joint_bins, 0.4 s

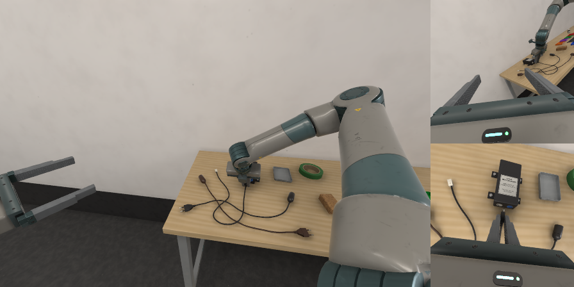R joints -49 118 26 122 -117 73 112, 531 -531 35, 24 -45 -86, -79 -60 9, 12. L joints 44 21 -17 105 -90 63 -45, 666 25 256, 28 -96 -7, -93 -25 -26, 128. Torso joints 598. Camera 129 -55 553, 71 -53 -46, -60 -80 0

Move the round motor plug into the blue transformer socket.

154 66 123 145 91 113 121 0 128 128 128 128 128 128 128 255 128
